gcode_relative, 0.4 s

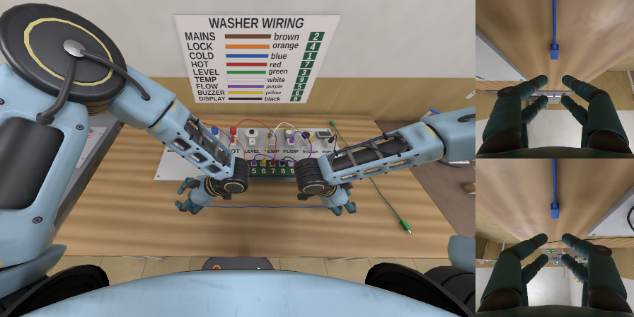R 310 -335 77, -1 -73 -68, 100 -1 0, 20, tips 19 -18 131, 19 18 131, -19 18 131, -19 -18 131. L 317 165 78, 1 73 -68, -100 1 0, 20, tips 19 18 131, 19 -18 131, -19 -18 131, -19 18 131. Base. Camera 127 -2 560, 58 0 -81, -1 -100 0

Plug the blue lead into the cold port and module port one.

T1 G91 G1 X0.5 Y0.5 Z-5.5 A-0.2 B0.0 C0.0 S20.1
T2 G91 G1 X-0.2 Y-0.7 Z-6.5 A0.0 B0.0 C0.0 S19.5
